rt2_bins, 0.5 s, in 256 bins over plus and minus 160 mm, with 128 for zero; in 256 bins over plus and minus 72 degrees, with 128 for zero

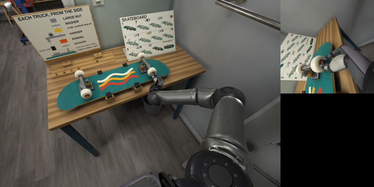R 589 -345 103, 100 -4 0, -3 -87 -50, 2, tips 11 27 104, 14 47 106, 6 37 54, -8 34 49. Base. Head -25 52. Camera 119 -34 636, 56 -26 -79, -42 -91 0

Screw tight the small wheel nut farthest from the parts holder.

0 128 129 129 139 127 129 255 129 128 128 128 128 128 128 129 127 128 129 127 128 128 128 128 128
